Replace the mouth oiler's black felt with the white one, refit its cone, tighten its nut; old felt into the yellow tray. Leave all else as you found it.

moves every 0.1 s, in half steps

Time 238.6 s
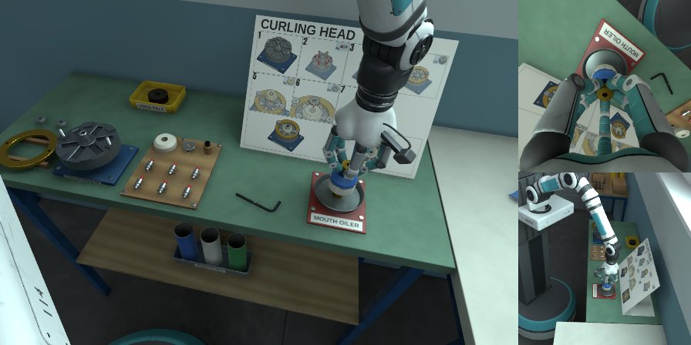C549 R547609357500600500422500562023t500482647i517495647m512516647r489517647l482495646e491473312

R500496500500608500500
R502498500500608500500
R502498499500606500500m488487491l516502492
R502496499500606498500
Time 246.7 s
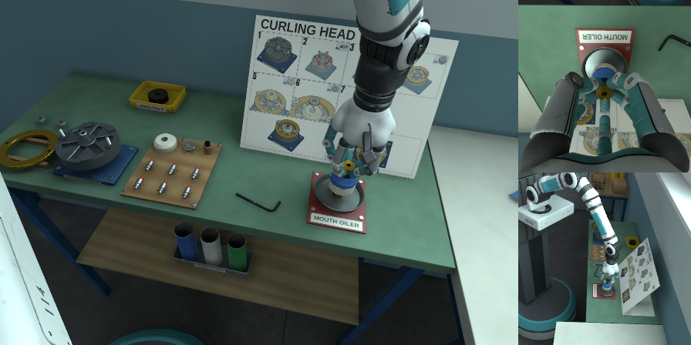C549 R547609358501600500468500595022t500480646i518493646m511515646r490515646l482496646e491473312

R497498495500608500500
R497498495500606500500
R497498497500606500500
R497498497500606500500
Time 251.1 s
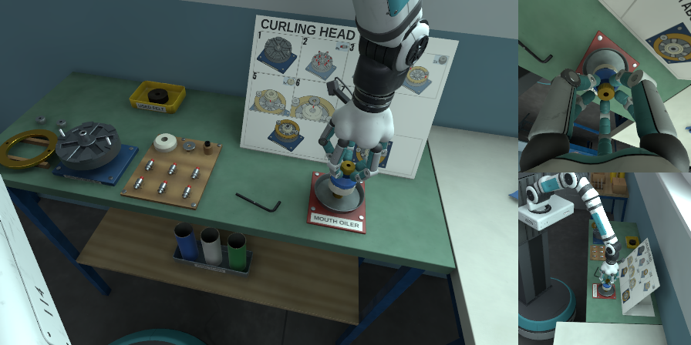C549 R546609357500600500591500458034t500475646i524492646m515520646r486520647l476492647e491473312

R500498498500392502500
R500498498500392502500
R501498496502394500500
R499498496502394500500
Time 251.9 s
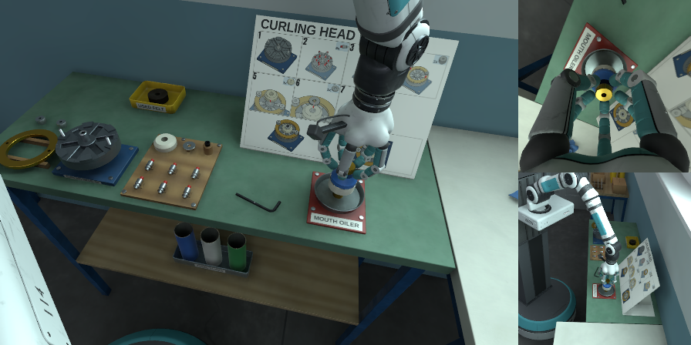C549 R546609357500600500549500587034t500475646i524493646m515521646r485520647l477492647e491473312

R500498498500392500500
R500498498500392500500
R499498498500394500500
R499498498500394500500
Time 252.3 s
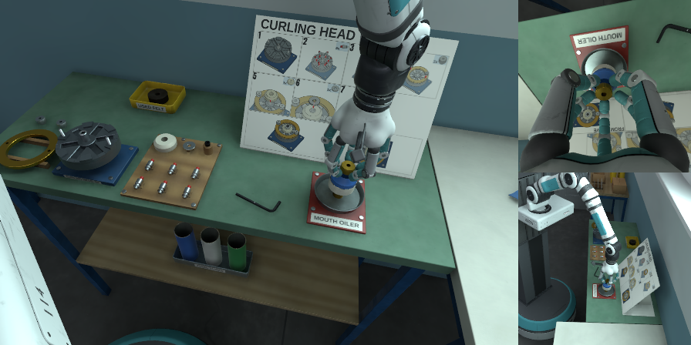C549 R547609357500600500472500596034t500475646i524493646m515521646r485520647l477492647e491473312

R499498498500392500500
R500498498500392500500
R500498498500394500500
R499498498502394500500
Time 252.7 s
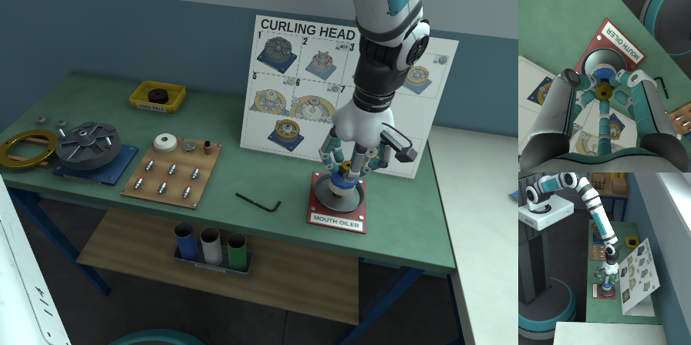C549 R547609357500600500408500538034t500475646i524493646m515521646r485520647l477492647e491473312

R499498498502392500500
R499498496500394500500
R500498498500424500500
R500498498500466500500
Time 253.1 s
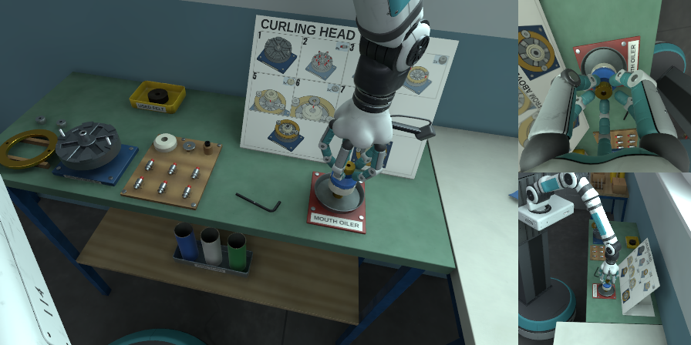C549 R547609357500600500405500469034t500475646i524493646m515521646r485520647l477492647e491473312

hold
R499498498
Rl501500500
R499498498500504500500t500503500i496501500m498497500r502497500l504502500
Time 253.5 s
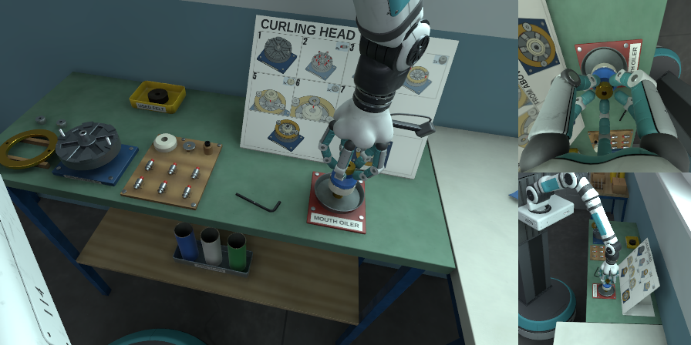C549 R547609357500600500406500466034t500475646i524493646m515521646r485520647l477492647e491473312

R499498498500506500500t500504500r503496500l505502500
R499498498500508500500t500504500i495501500m498496500r503496500l505502500
R500498498500510500500t500500501i495501500m497496500r503496500l505502500
R499498498500520500500t500499500i500500499r503496500l501500500
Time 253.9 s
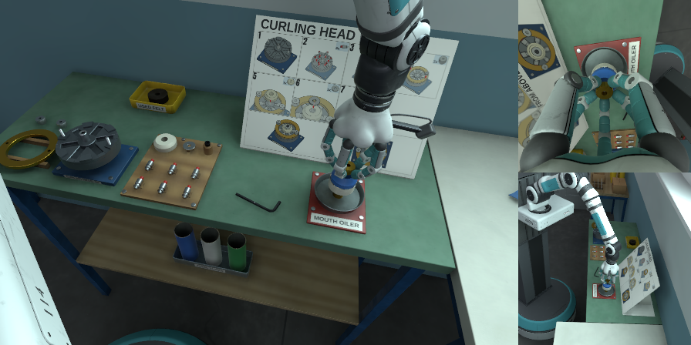C549 R547609357500600500404500473026t500478647i520493647m512516647r488516647l481495648e491473312

R499500496500530500500i500500499m497496500r503496500
R499500496500536500500m497496500r500500499
R500498498500538500500t500502499i498501499m499499499r501498498l504501498
R500498498500558500500t500507497i493503497m496495496r505493496l511503495
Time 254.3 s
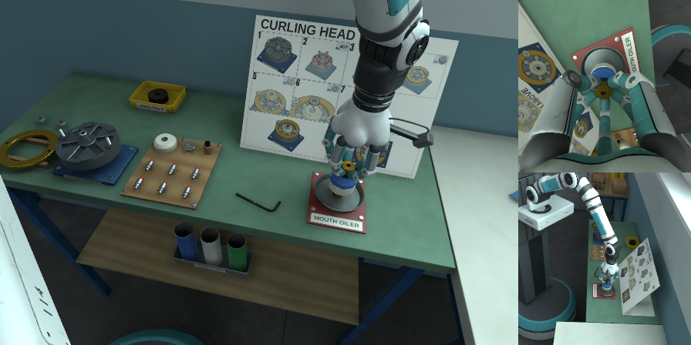C549 R546609357500600500400500501024t500477647i520493646m511515647r490515647l480494647e491473312

R500498498500584500500t500509496i489504495m493492494r507489494l515504493
R501498496500600498500i490503495
R499498496500606498500t500509496i489503495m492491494r506488493l514503493
R499498496500608500500t500510495i487503493m491489492r508486491l517504491
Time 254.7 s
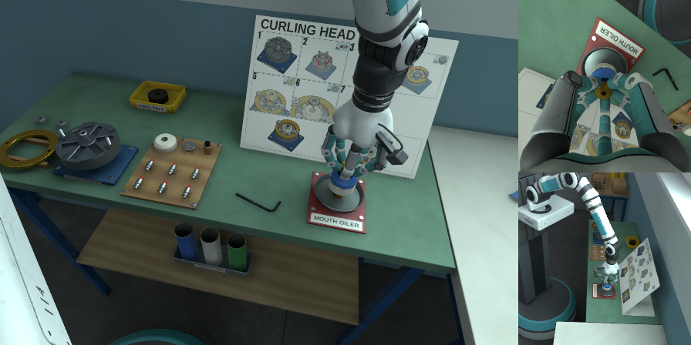C549 R547609358501600500420500560022t500478646i519494646m511514646r490515646l481495647e491473312

R499498496500606500500m491489492r508485491
R499498494500606500500
R499498494500606500500
R497498493500608500500
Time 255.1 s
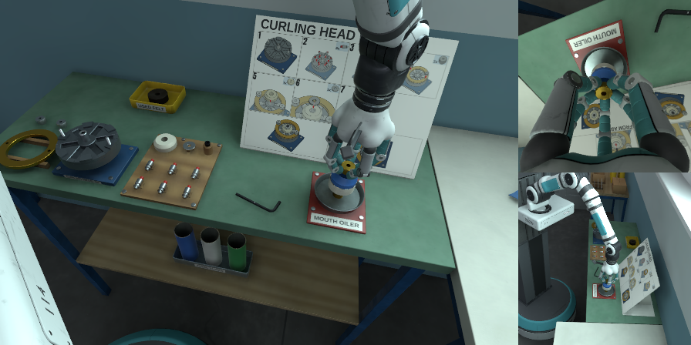C549 R547609358501600500497500600021t500479646i518495645m510514646r490515646l481495647e491473313

R497498493500608500500
R497498493500606502500
R496498493500606502500
R496498493500606502500
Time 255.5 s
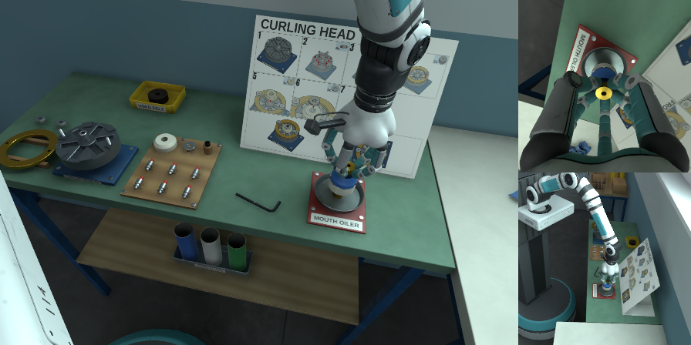C549 R547609358500600500569500572022t500479646i519495645m510514646r490515646l481495647e491473312

R495498495500606500500
R493498494500606500500
R493498494500606502500m490488492r507485492
R493498496500606502500
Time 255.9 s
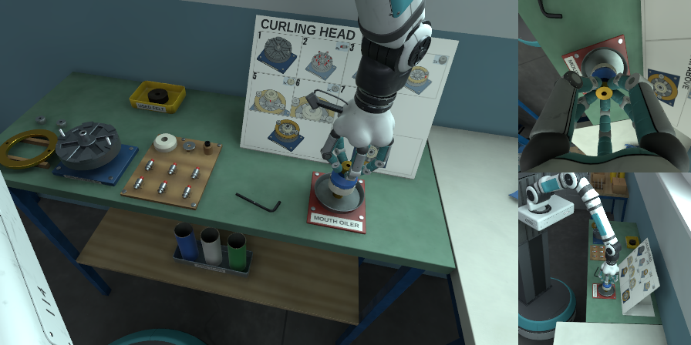C549 R547610357500600500599500512022t500479646i519495645m510515646r490515647l481495647e491473312

R493498496500608500500
R495498497500608500500i487501493r507484491l517505490
R494498499500606500500
R494498499500606500500
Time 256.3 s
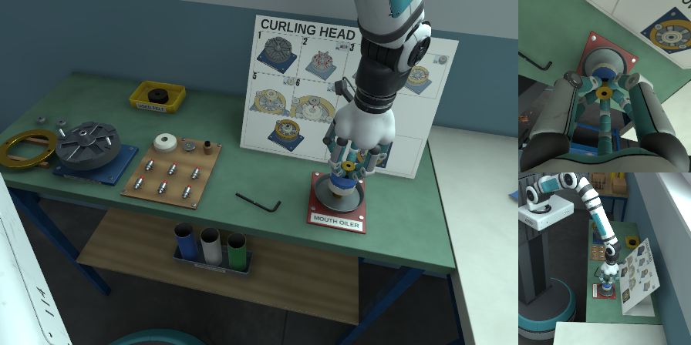C549 R547610357500600500572499430022t500479646i519495645m511514646r490515647l482495647e491473312

R494498499502606500500
R494498499502606500500
R496498501500606500500
R496498501500606500500
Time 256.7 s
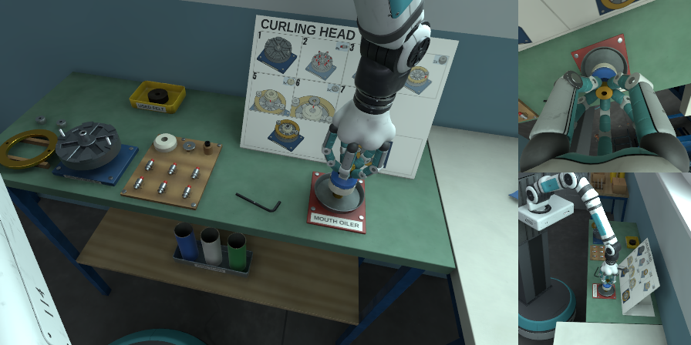C549 R547610357500600500501500400021t500479646i519494645m511514646r491514647l482495647e491473312

R496498501500606500500
R498498501500606500500
R498498501500586500500
R498496500502546500500
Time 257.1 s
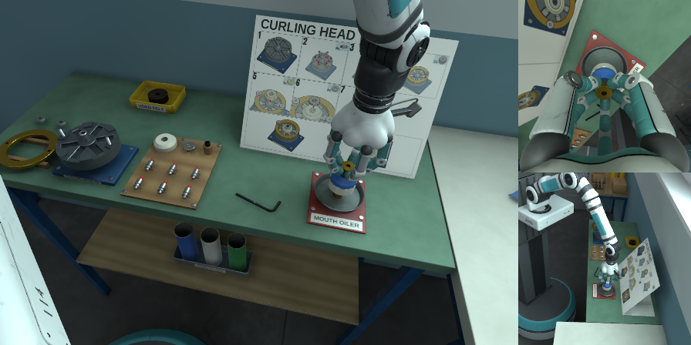C549 R547610357500600500438500421021t500479646i519494646m511514646r491514646l482495647e491474312

hold
Rt500508497i488502495m490491493r505486493l514505493
Rt500507497i490501496m491493494r504487494l512505494
Rt500504498i494501498m495496497r502493497l507503497
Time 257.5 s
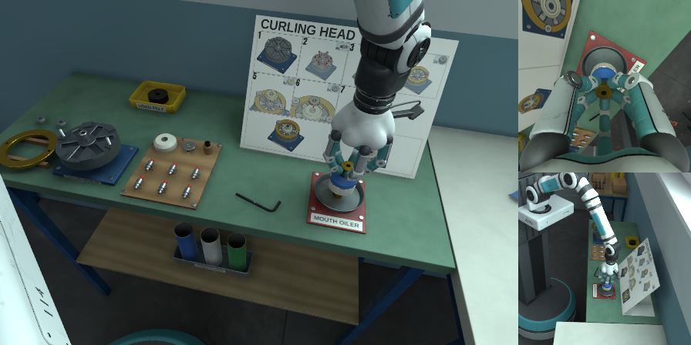C549 R547610357500600500437500423022t500478646i519494646m511514646r490514647l481495647e491473312

R500498500500496498500t500501499i499500499m500499499r501499499l501500499
R500498500500494498500t500500499i500500499m501500500r500501500l500500499
R500498500500490500500i501500500
R500498500500478500500t500499500m500500499l500500499
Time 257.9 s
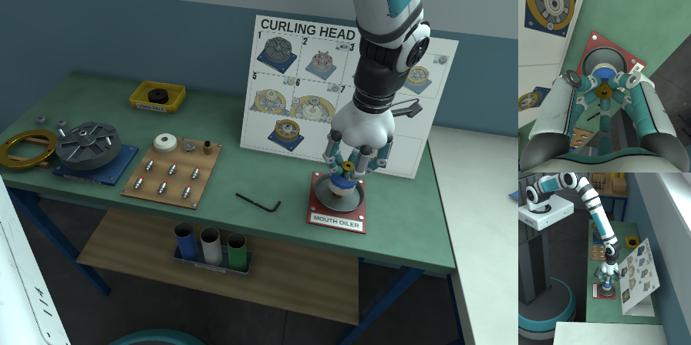C549 R547609357500600500440500420025t500477646i521494646m512515647r490516647l480494647e491473312

R498498500500456500500i501499499m500501499r499500499l499500499
R499498498500434500500t500497500i502498499m501502499r498502499l497499500
R500498498500412500500t500498500i502498499
R500498498500398500500t500500499i501499500m502500500
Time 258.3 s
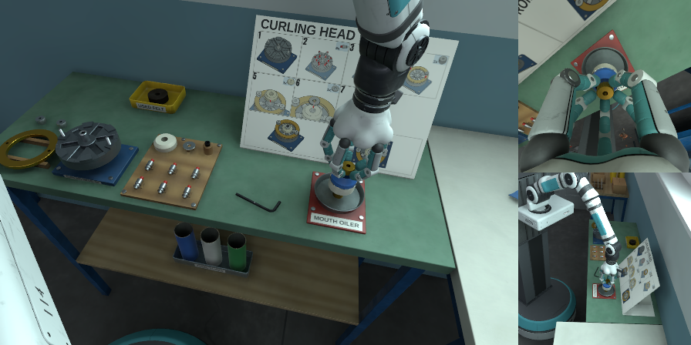C549 R547609357500600500492500400029t500475646i523493645m513518646r488517646l478493647e491473312

R499498498500394500500t500501500i499500500
R499498498500392500500m500499500
R499498498501392502500
R499498498501394502500
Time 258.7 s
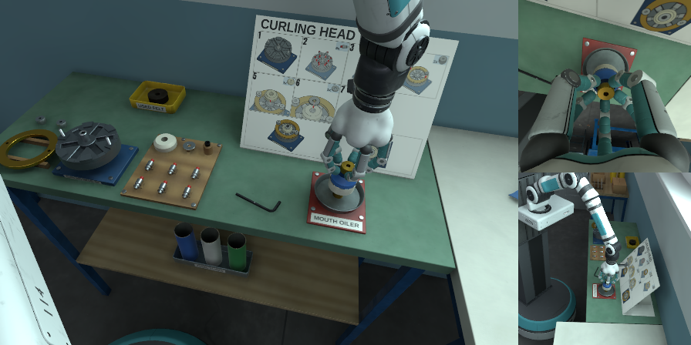C549 R547609357500600500566500425030t500476646i522493645m514518646r488518646l477493647e491473312

R501498496500394500500
R499498498500392500500r501500500
R499498498500392500500
R499500498500392500500
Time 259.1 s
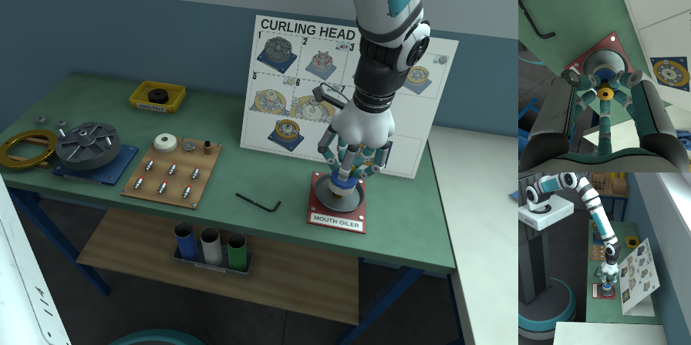C549 R547609357500600500600500494030t500476646i522493645m514518646r488518647l477493647e491473312

R499498498500394500500r501499500
R499498498500394500500
R499498498500392500500
R500498498500392500500
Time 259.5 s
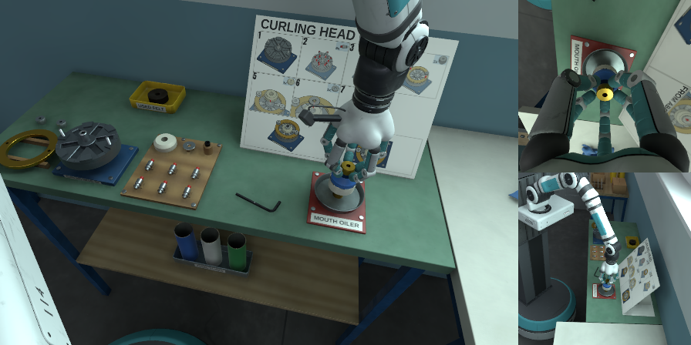C549 R547610357500600500574500567030t500476646i522493645m514518646r487518647l477493647e491473312

R500498498500394502500r502498499
R499498498500394502500
R499498498500392500500
R499498498502392500500
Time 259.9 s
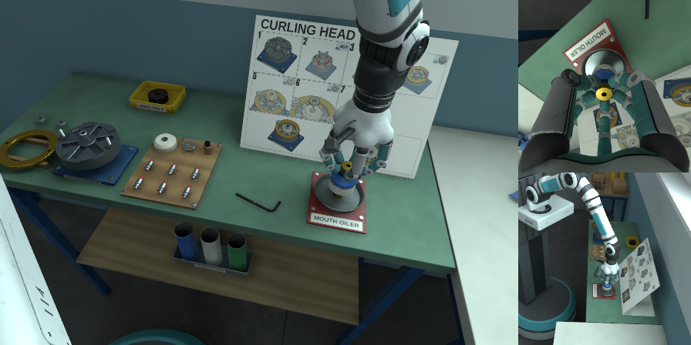C549 R547609357500600500503500600029t500476646i522493645m513517646r488518647l477493647e491473313

R499498498500392500500
R499498498500394500500
R499498498500394500500
R499498496500392500500
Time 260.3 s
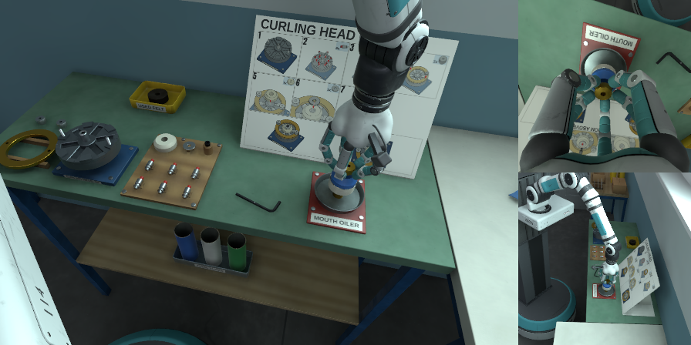C549 R546610357500600500431500573028t500476646i522493645m513517646r488517647l477493647e491473313

R501498496500392500500l501500500
R500498498502394500500
R500498498502394500500r500501500
R499498498500392500500
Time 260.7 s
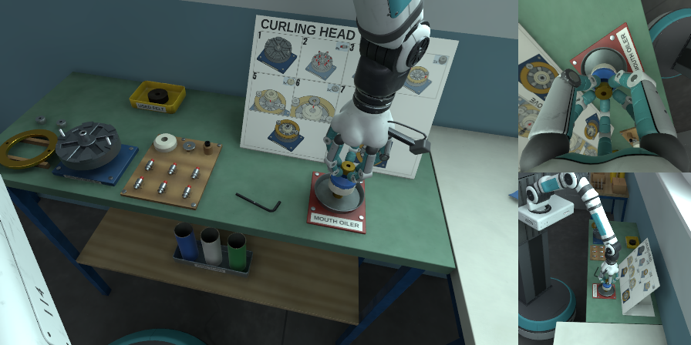C549 R547610357500600500401500512028t500476646i522493645m513517646r489517646l478493647e491473312

R499498498500402500500m500501500r499501500
R499498498500442500500i501500501m502503500r497503500l498499500
R500498498500480500500t500499500
Ri501500501
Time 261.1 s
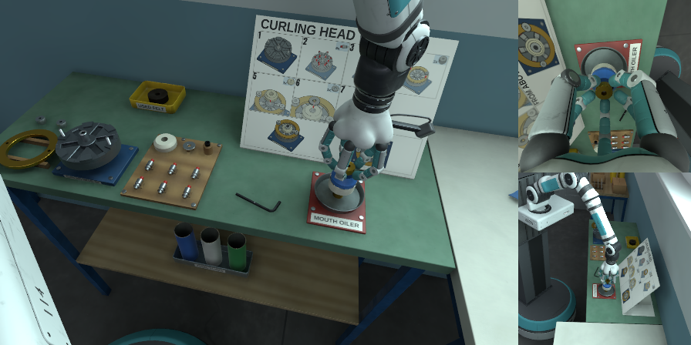C549 R547609357500600500406500466033t500475646i523493646m515519646r486520646l477493647e491473312

hold
Rt500501500i499500500m499499500r501498500l503501499
R499498498500504500500t500504500i496501500m497497500r502496500l505501499
R499498498500508500500i496501500l505501500
R499498498500510500500t500504500i496501500m497497500r503496500l504501500
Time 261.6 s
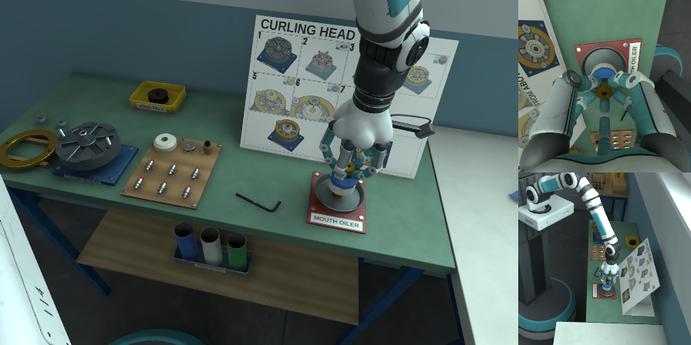C549 R547609357500600500405500468028t500477646i521493647m513518646r487518647l480493646e491474313

R499498498500512500500t500499500i495502500m497497500r503496500l504501500
R499498496500522500500i500500499m497497500r503496500l500501500
R499498496500532500500t500501500i498501499m500499500r501499500l501500500
R500500498500538500500t500506498i493503496m497495497r504494496l507502496
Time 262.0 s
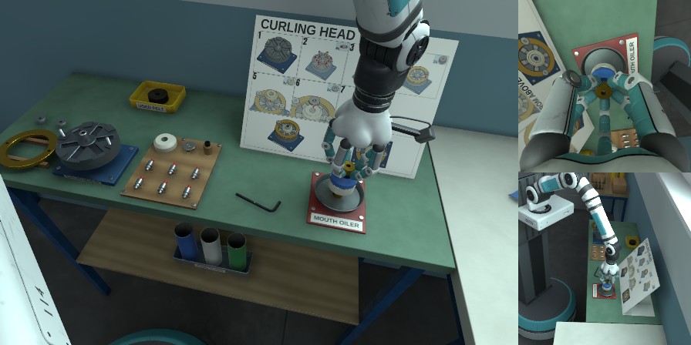C549 R546609357500600500402500481025t500477647i520493647m511516647r489515647l480494647e491473312

R500500498500544500500t500509496i488504494m494492494r506491493l513503493
R500500498500568500500l512503494
R499498498500594498500l511502495
R499498496500604498500i489505494r505490494l512502494
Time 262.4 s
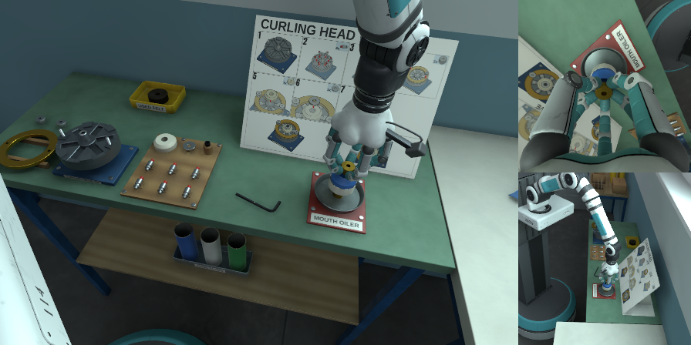C549 R547610357500600500406500533022t500479646i519493646m510515645r490515646l481496646e491474313

R499498496500606500500t500509496i487506493m493491494r507488493l515502493
R499498496500606500500t500510495i485506492m493490493r508487492l516503491
R499498496500606500500
R499496496500606500500
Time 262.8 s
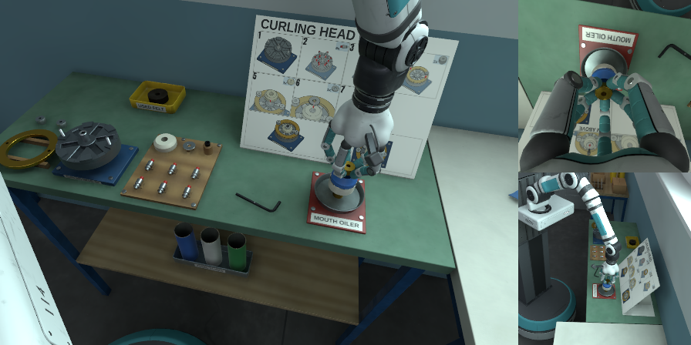C549 R547610358500600500457500590021t500479646i518494646m510515645r490515646l481496646e491474313

R499498496500608500500l516502492
R497498495500608500500
R497496495500606500500
R497498495500606500500
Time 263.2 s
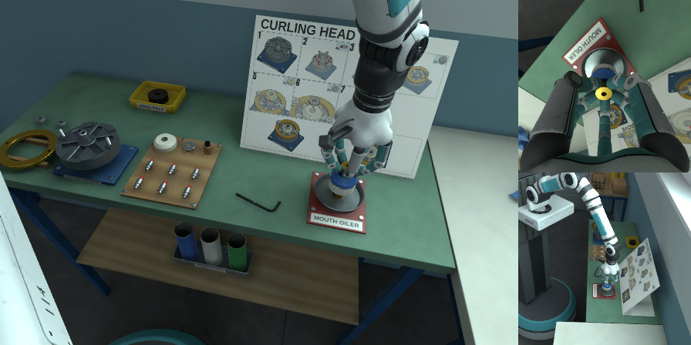C549 R547610358500600500524500597022t500480646i518494646m510515645r490515646l481496646e491474313

R497498495500606500500
R495498495500606500500
R495498495500606500500
R495498495500608500500r507487493
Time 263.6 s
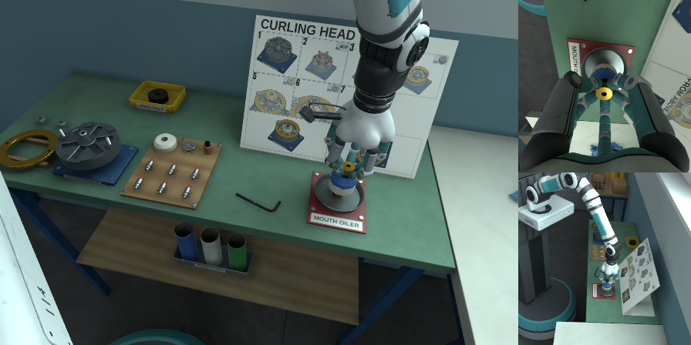C549 R547610357501600500590500543022t500480645i518495646m510515645r490515646l481496646e491474313

R495498495502608500500
R495498497502606500500m493488493r508486492l516502492
R495498497500606502500
R495498497500606502500
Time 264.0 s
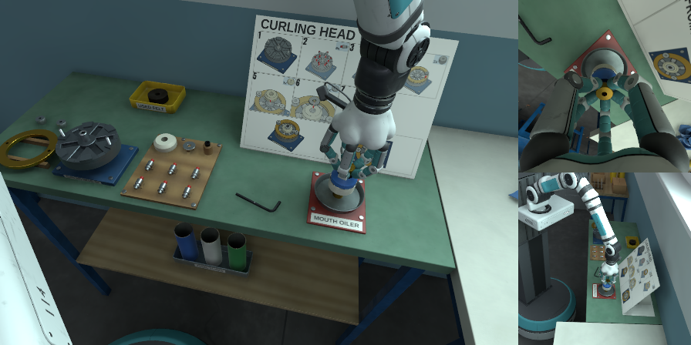C549 R547610357500600500594500465022t500480645i519495646m510516646r490515646l482496646e491474312

R495498497500606500500
R494498499500606500500
R496498499500606500500
R496498499500608500500
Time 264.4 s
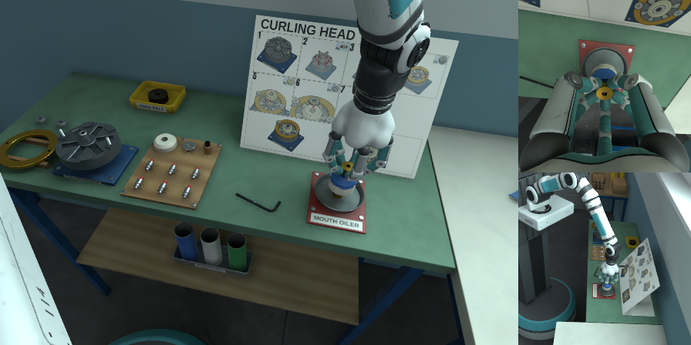C549 R547610357500600500550500414022t500480645i519494646m511515646r491515646l482496646e491474312

R496498499500608500500
R496498499500606500500i485507491m492489493l515502492
R496498499500606500500
R496498499500604500500
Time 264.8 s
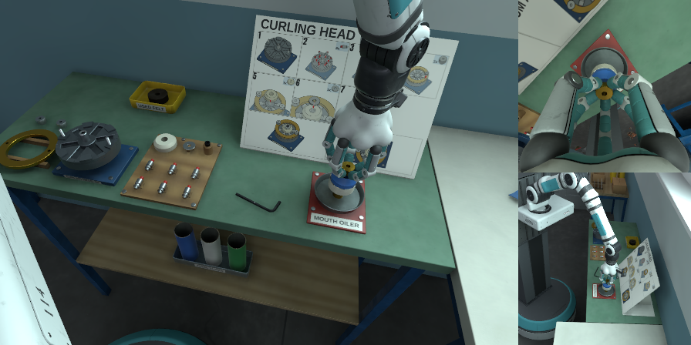C549 R547610357500600500464500407022t500480646i519494646m511515645r491515646l482496646e491474312

R498498500500570500500
R498498500500528500500
hold
hold
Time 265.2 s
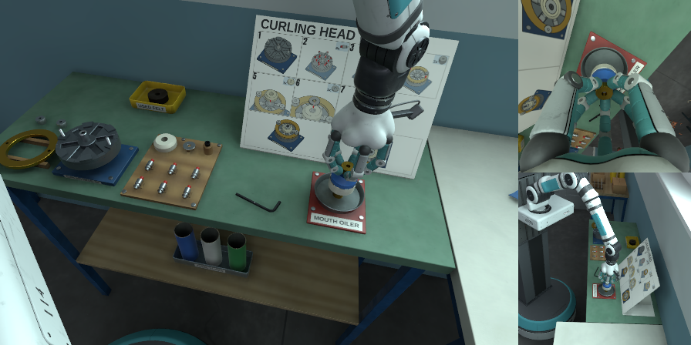C549 R547610357500600500437500422022t500480646i519494646m511515645r491515646l482496646e491474313

Rt500508497i487506493m494491495r506489494l513502494
R499496498502496500500t500503498i494502497m497496498r502495497l506501497
R499498498502490500500t500500499i500499500m500501500r499500500l499500500
R498498500500486500500t500499500
R498498500500476500500i501500500m501500500r500501500
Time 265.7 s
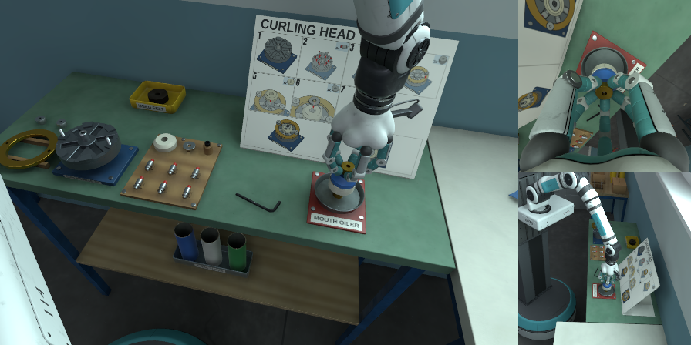C549 R547610357500600500442500419025t500478646i520494647m511517646r489516647l480495647e491474312

R498498500500462500500t500499500m501500500l499500500
R499498498500434500500t500498499i502499499m502501499r499502499l498499499
R500498498500410500500m502501499
R500498498502398500500t500499500r499502500l498499500
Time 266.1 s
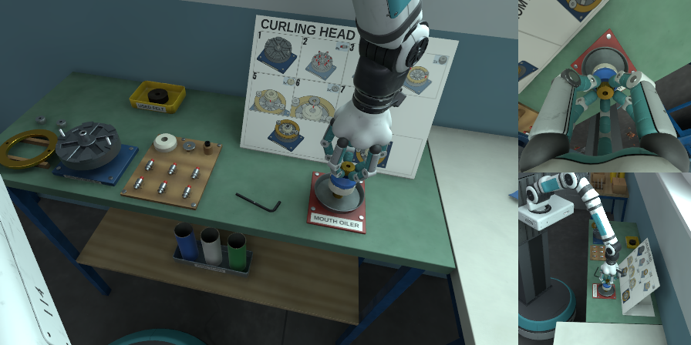C549 R547610357500600500475500403027t500477645i522494646m512518646r489517646l479495646e491474313

R499498498502394500500t500501500
R499498496500394500500
R499498498500394500500t500501500
R500498498500394500500
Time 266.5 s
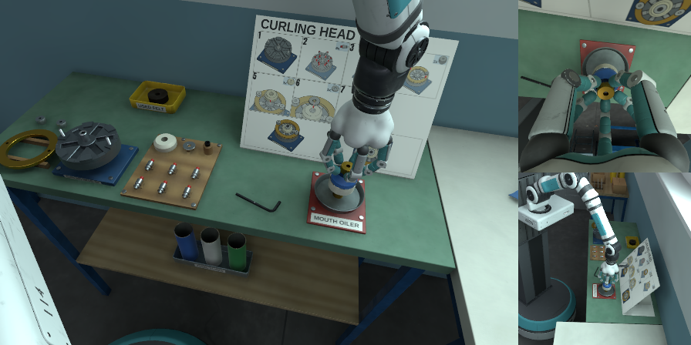C549 R546610357500600500558500419029t500477645i523493646m513519645r488518646l478495646e491474313

R500498498500394500500m499500500
R499498498500394500500
R499498498500394500500
R500498498500394500500
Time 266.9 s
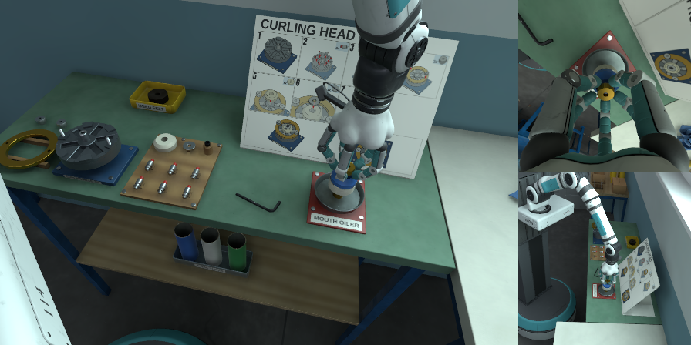C549 R546610357500600500599500484029t500477645i523493646m513519646r488519646l478495646e491474313

R500498498500394502500m500499500
R499498498500394502500
R499498498502394500500
R499498498502394500500
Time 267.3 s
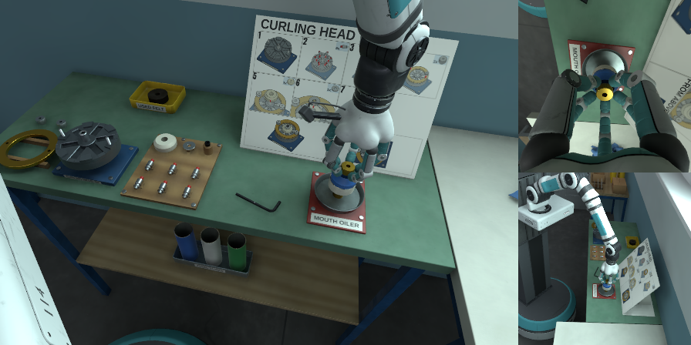C549 R547610357500600500581500559029t500477645i523493646m513519646r487519647l478495646e491474312

R499498498500394500500
R499498498500394500500r501499499
R499498498500394500500
R500498498500394500500
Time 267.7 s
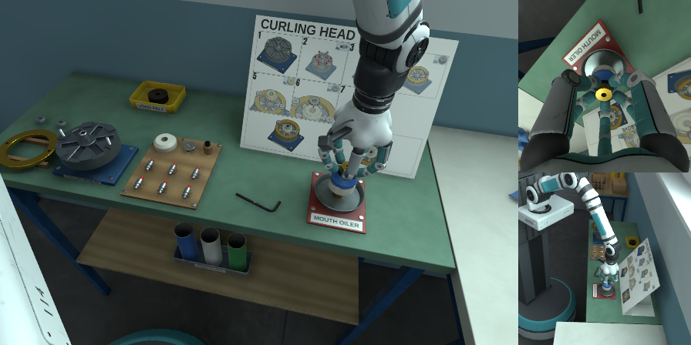C549 R547610357500600500515500599029t500477645i523493646m513518646r488519646l478494646e491474312

R500498498500394500500r501499500
R499498498500396500500
R499498498500396500500m501500500r499500500l499500500
R499498498500394500500r499501500
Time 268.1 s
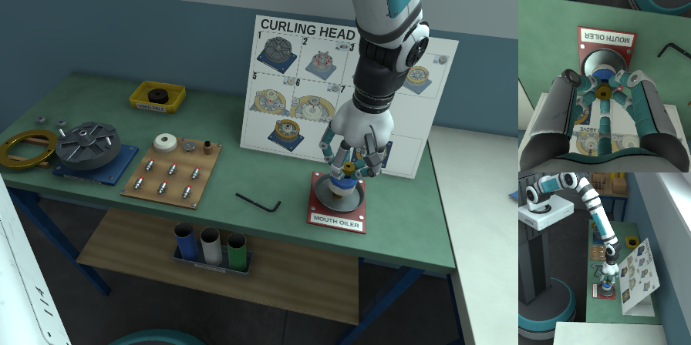C549 R547610357500600500441500581029t500477645i523493646m513518646r488518646l477494646e491474313

R499498498500394500500
R500498498502396500500t500499500i501500500m500501500r498502500l499499500
R500498498502430500500
R501498496500472500500t500499500
